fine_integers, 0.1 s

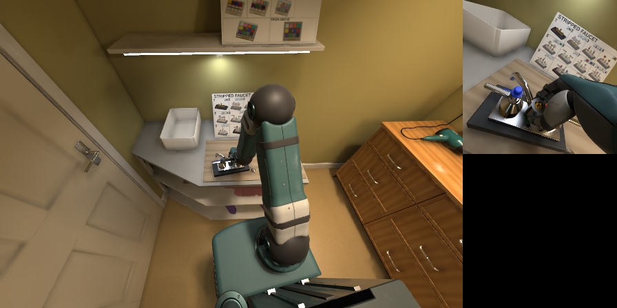R 533 49 86, 7 21 -97, 97 -23 2, 23, tips 15 27 124, 24 65 126, 6 65 125. Base. Head -12 52. Camera 14 157 821, 61 -13 -78, -21 -98 0
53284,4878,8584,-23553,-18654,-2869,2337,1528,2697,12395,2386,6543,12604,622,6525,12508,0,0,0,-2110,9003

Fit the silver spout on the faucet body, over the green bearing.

53197,5033,8380,-23552,-18279,-2899,880,1628,3997,11995,2186,5343,12204,722,6025,12308,-1,0,-2,-2110,9003
